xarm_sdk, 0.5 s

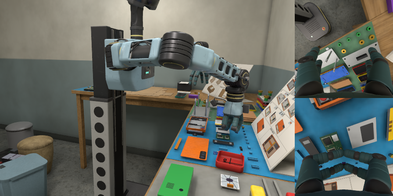R 512 -122 22, 2 3 -100, 31 95 4, 0, tips 19 -7 108, 19 7 108, -19 8 109, -19 -8 109. L 331 370 154, 0 0 -100, 50 87 0, 112, tips 19 66 131, 19 -66 131, -19 -66 131, -19 66 131. Base. Camera 438 -938 321, -32 92 -21, 94 33 1
right.set_servo_cartesian([511.6, -122.5, 22.1, 177.9, 0.8, 162.0])
right.set_gripper_position(0)
right.move_thumb(18.6, -7.0, 108.2)
right.move_index(18.6, 6.7, 108.1)
right.move_middle(-18.6, 7.7, 108.7)
right.move_ring(-18.6, -8.1, 108.8)
left.set_servo_cartesian([331.3, 369.7, 153.7, -179.8, 0.0, 150.1])
left.set_gripper_position(850)
left.move_thumb(18.6, 66.1, 131.1)
left.move_index(18.6, -66.0, 131.1)
left.move_middle(-18.6, -66.0, 131.1)
left.move_ring(-18.6, 66.1, 131.1)
base.move(0.0, 0.0, 0.0)

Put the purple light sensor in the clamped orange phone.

right.set_servo_cartesian([430.4, -109.3, 38.2, 171.7, 0.5, 116.1])
right.move_thumb(18.6, -6.9, 107.5)
right.move_index(18.6, 5.7, 107.3)
right.move_middle(-18.6, 5.6, 107.0)
right.move_ring(-18.6, -5.9, 107.0)
left.set_servo_cartesian([331.4, 369.8, 153.8, -179.8, 0.0, 150.1])
left.move_index(18.6, -66.1, 131.1)
left.move_middle(-18.6, -66.1, 131.0)
left.move_ring(-18.6, 66.1, 131.0)
base.move(0.0, -0.1, 0.0)
